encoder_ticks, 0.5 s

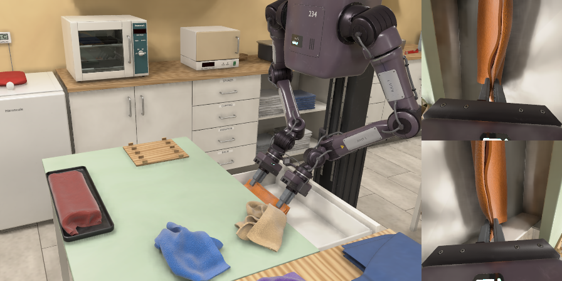R joints -22 23 -64 87 50 -26 -61, 232 -91 722, 62 -1 -79, 79 -1 62, 7. L joints -20 24 -66 88 50 -27 -60, 233 91 724, 61 0 -79, -79 0 -61, 8. Torso joints 856. Base. Camera 1046 1099 1482, -43 -82 -38, -89 45 2
1797,2309,1323,3039,2621,1758,1350,7,1816,2325,1299,3048,2621,1736,1367,8,856,0,0,2048

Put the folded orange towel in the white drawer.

1798,2301,1341,3013,2558,1715,1382,5,1822,2321,1305,3020,2561,1694,1409,7,856,0,0,2048
